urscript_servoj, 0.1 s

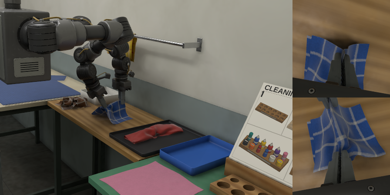R joints 95 -6 -124 115 -71 -36 31, 467 -39 79, 49 1 -87, 3 -100 0, 3. L joints 91 -13 -118 58 -65 12 -14, 577 -37 80, 6 0 -100, 2 -100 0, 4. Torso joints 747. Base. Camera -409 -1453 598, 61 75 -27, 78 -62 5
servoj([1.6501, -0.0997, -2.1579, 2.0034, -1.2473, -0.6203, 0.5353]) # right
rq_move(248) # right
servoj([1.5918, -0.2297, -2.0589, 1.0104, -1.1365, 0.2112, -0.2501]) # left
rq_move(247) # left
set_torso([0.747])
set_base([0.000, 0.000, 0.0000])

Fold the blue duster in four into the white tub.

servoj([1.7070, -0.0852, -2.1212, 2.0758, -1.2636, -0.5915, 0.5262]) # right
rq_move(244) # right
servoj([1.6364, -0.2008, -2.0099, 1.0739, -1.1882, 0.2129, -0.1805]) # left
rq_move(251) # left
set_base([0.000, 0.000, -0.0006])
